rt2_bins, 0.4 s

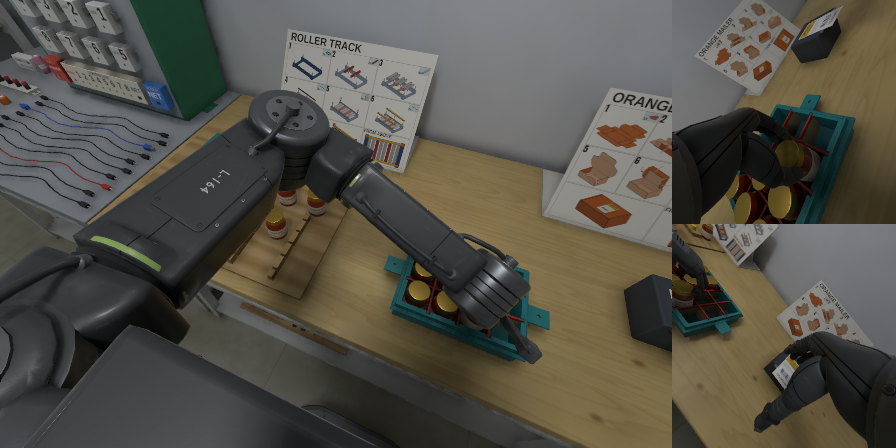R 356 -423 243, 0 0 -100, 97 25 0, 81, tips 13 -10 103, 18 89 104, 3 90 105, -11 90 102, -24 88 86. L 405 -130 96, 0 0 -100, -86 50 0, 34, tips 13 -15 104, 20 -60 105, 6 -62 105, -8 -35 47, -18 -35 43. Base. Head 23 52. Camera 122 27 586, 56 24 -79, 39 -92 0

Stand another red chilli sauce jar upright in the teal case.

0 128 128 128 128 128 128 0 128 128 128 128 128 128 128 128 128 128 128 128 128 128 128 128 128 114 128 128 128 195 129 128 127 128 129 127 128 128 128 128 127 127 128 128 128 128 128 128 128 128
